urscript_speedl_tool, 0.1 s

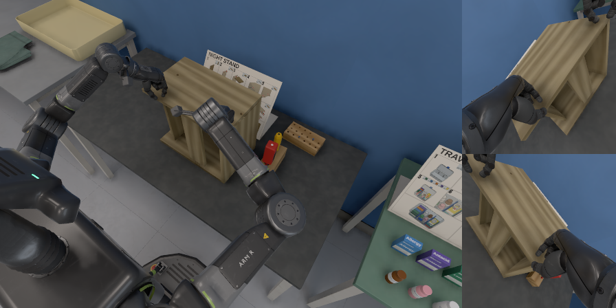R -45 695 576, 0 100 3, 20 -3 98, 5, tips 15 33 124, 15 61 125, 6 44 75, -10 40 66, -22 39 60. L -269 695 743, 3 100 2, -88 3 -48, 5, tips 15 -32 125, 15 -61 125, 6 -44 74, -10 -40 66, -21 -39 60. Base. Camera 1050, 0 83 56, 100 0 0

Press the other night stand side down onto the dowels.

speedl(in_tool([0.001, -0.011, 0.034, -0.02, -0.01, 0.00]), a=5) # right
rq_move(243) # right
set_thumb([0.000, 0.000, 0.000]) # right
set_index([0.000, 0.000, 0.000]) # right
set_middle([0.000, 0.000, 0.000]) # right
set_ring([0.000, 0.000, 0.000]) # right
set_little([0.000, 0.000, 0.000]) # right
speedl(in_tool([0.013, 0.008, 0.031, 0.02, -0.01, 0.00]), a=5) # left
rq_move(242) # left
set_thumb([0.000, 0.000, 0.000]) # left
set_index([0.000, 0.000, 0.000]) # left
set_middle([0.000, 0.000, 0.000]) # left
set_ring([0.000, 0.000, 0.000]) # left
set_little([0.000, 0.000, 0.000]) # left
set_base([0.000, 0.000, 0.00])
